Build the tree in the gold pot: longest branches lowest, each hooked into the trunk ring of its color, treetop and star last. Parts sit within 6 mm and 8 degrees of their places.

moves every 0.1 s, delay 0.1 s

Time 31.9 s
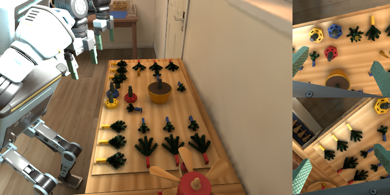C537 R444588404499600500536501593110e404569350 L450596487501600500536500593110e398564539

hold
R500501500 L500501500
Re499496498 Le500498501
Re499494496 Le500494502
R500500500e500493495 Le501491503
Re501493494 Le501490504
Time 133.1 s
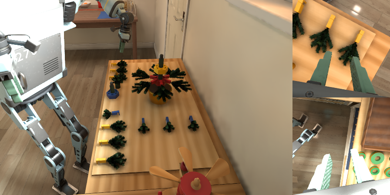C537 R412580355500600500540500408034e353559318 L453642566474596493477500597034e409546593

L464543517499518506500e509505500
L479533507500511504500
L493519502500505501500
L499508500
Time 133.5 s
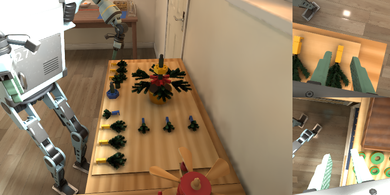C537 R412581355500600500540500408034e353560318 L443657571468595498495500600034e414548592

hold
hold
hold
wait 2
L500508500500499500500
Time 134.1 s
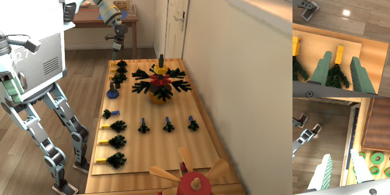C537 R412581355500600500540500408034e353560318 L443657571468595498495500600034e414548592

L501516499500498500500
L501522499
L501524499500499500500
L500518500
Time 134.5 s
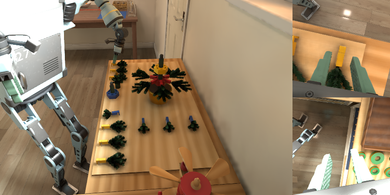C537 R412581355500600500540500408034e353560318 L444666570468595497493500600034e420552591

L500510500500500500466
hold
hold
hold
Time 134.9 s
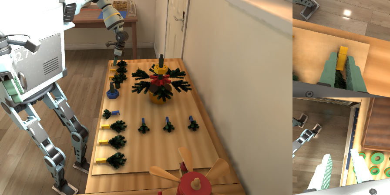C537 R412581355500600500540500408034e353560318 L444669570468595497493500600012e422553591

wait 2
L500499500
L500494500
L501486499
L506468494e481490503
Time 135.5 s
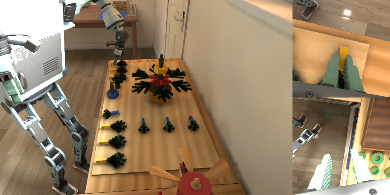C537 R412581355500600500540500408034e353560318 L444667570468595497493500600011e420552591

L513452487500499500500e477488503
L525447475500497500500e488493501
L536451464500495500500e506502499
L544457457500493501500e522511497
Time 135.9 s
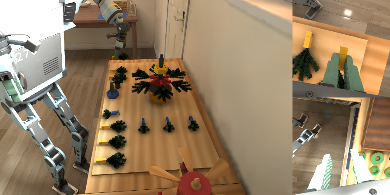C537 R412581355500600500540500408034e353560318 L451647562468595496489500599011e415549592

L547464453500492501500e534516494
L548469450500491500500e543519489
L550472449500491500500e547520485
L551474448500490500500
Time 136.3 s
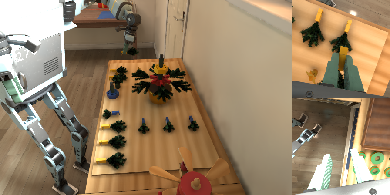C537 R412581355500600500540500408034e353560318 L471631542469595493477500597011e432557587

L551477448500490500500
L552479447500490500500
L552480447500490499500
L551482448500490499500
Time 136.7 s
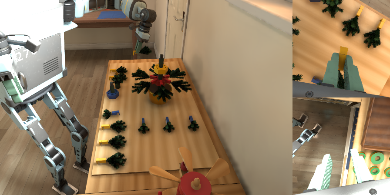C537 R412581355500600500540500408034e353560318 L493621519469594488463500593011e455565573

L552483448500491499500e546506451
L553485447500491499500
L552487448500491499500
L549492451500492499500
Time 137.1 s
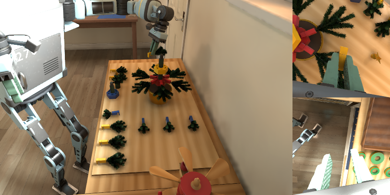C537 R412581355500600500540500408034e353560318 L514614495471594484450500587011e473567549

L543497457501494499500
L529503472
L514507488
L505506499
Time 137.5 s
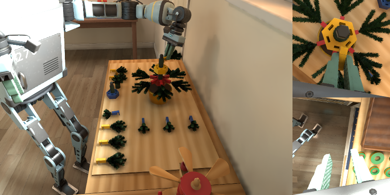C537 R412581355500600500540500408034e353560318 L529613479472594482444499583011e480567529

hold
hold
hold
L500502499
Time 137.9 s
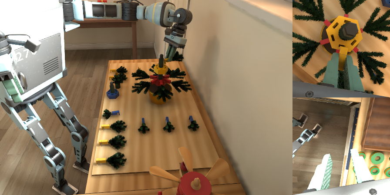C537 R412581355500600500540500408034e353560318 L530614479473595482444500583011e479567529

L500503498499500499500
L500504499
L500504500
L500506500
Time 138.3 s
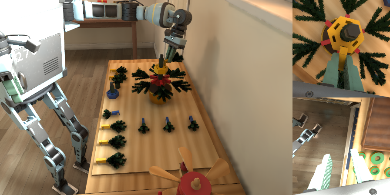C537 R412581355500600500540500408034e353560318 L530615478474595481444501583011e479568529

L500507500
hold
hold
L500500500
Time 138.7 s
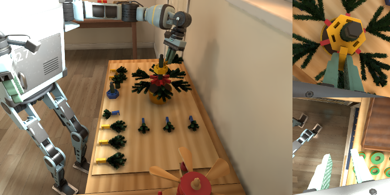C537 R412581355500600500540500408034e353560318 L530617478474595481444501583011e479569529

hold
L500501500
L500507500
L500512500
L500510500
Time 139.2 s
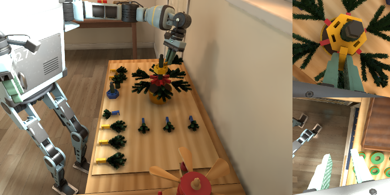C537 R412581355500600500540500408034e353560318 L530620478474595481444501583011e479570529

L500504500500500500513
hold
hold
L500501500
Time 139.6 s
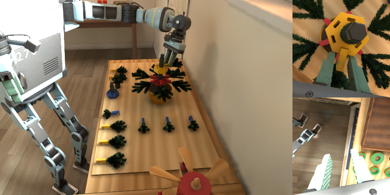C537 R412581355500600500540500408034e353560318 L530621478474595481444501583024e479570529

L500500500500500500510
L500495500
L497488502
L485482512500501500500
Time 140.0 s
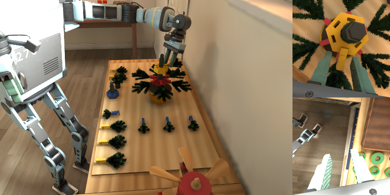C537 R412581355500600500540500408034e353560318 L529619479474595481444501583034e479569530

L470481523500503500500
L457493534500506500500
L448509540500509501500e471498558
L445521542500511501500
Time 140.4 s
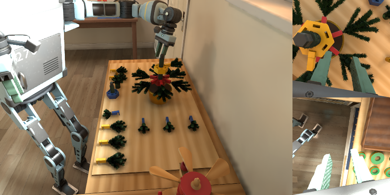C537 R412581355500600500540500408034e353560318 L513616492473595484451501587034e471568552

L445525541500511501500
L446527540499511501500
L446528541499511501500
L447529541500511501500
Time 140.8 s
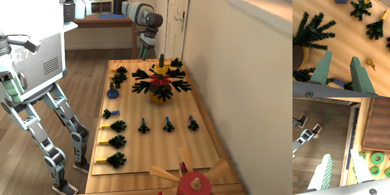C537 R412581355500600500540500408034e353560318 L490628510471595489466501594034e455566572

L448530540500511501500
L449531539500510501500
L449531539500510501500
L449532539500510501500
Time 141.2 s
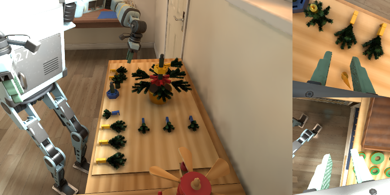C537 R412581355500600500540500408034e353560318 L468642528468595494482500598034e439560584

L451531538500510500500e470485513
L454529535500508500500
L460526530500506500500
L472518521
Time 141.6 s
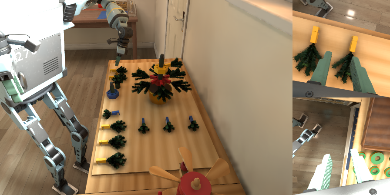C537 R412581355500600500540500408034e353560318 L449655544468595498494500600034e428553589

L486509511
L495504504
hold
hold
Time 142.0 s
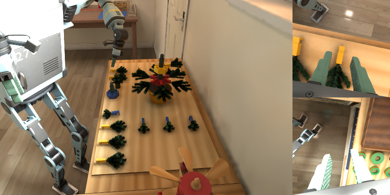C537 R412581355500600500540500408034e353560318 L445657547468595498494500600034e427552589

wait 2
L501508500
L501516500
L500522500
L500524500
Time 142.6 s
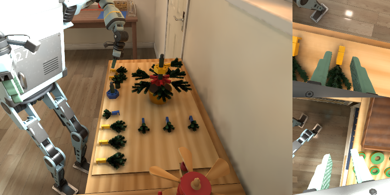C537 R412581355500600500540500408034e353560318 L445662547468595498494500600034e430555588

L500519500
L501510500500500500466
hold
hold
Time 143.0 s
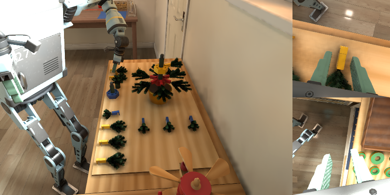C537 R412581355500600500540500408034e353560318 L446668547468595498494500600026e434558587

hold
hold
L500500500
L500499500
L500495500
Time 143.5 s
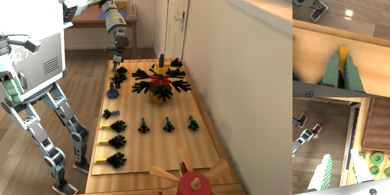C537 R412581355500600500540500408034e353560318 L446668547468595498494500600011e433558587

L502487499
L509471493500499500500
L517458486500496500500
L529454477500488500500e492497503
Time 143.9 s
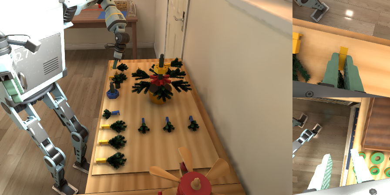C537 R412581355500600500540500408034e353560318 L449657544468595498492500600011e430554588

L537456469500479501500
L543460464500473501500
L545465462500470500500
L548467461500468500500
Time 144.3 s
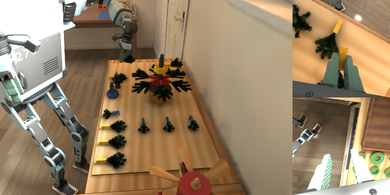C537 R412581355500600500540500408034e353560318 L466639529471595486456500590011e433556587

L548469461500468500500
L548471460500468500500
L548473461501467500500
L549474461501467500500
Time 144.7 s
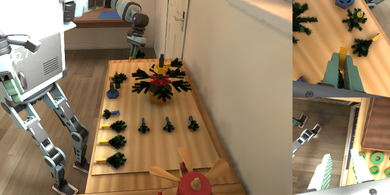C537 R412581355500600500540500408034e353560318 L486626511480595474419499559011e445562580

L549475461500467499500
L550477461500467499500e531506475
L550479461500467499500
L548482462500472499500
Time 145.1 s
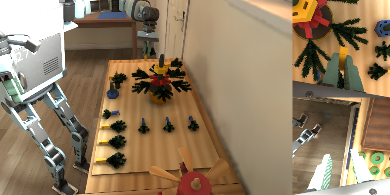C537 R412581355500600500540500408034e353560318 L508615494495595468401499514011e459565568

L542488467500478499500
L528497479500488499500
L514504490
L504505498500499500500
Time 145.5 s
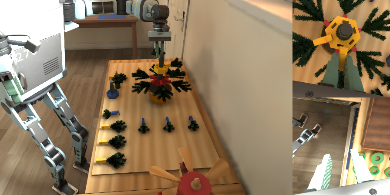C537 R412581355500600500540500408034e353560318 L520613484502594467400500493011e467567559

hold
hold
hold
L500503501499501501500
L501505502498501502500
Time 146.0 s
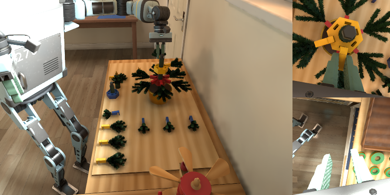C537 R412581355500600500540500408034e353560318 L520614483502594467400500493011e467567558

L501505501
L500505500500500501500
L499506500
L499507500
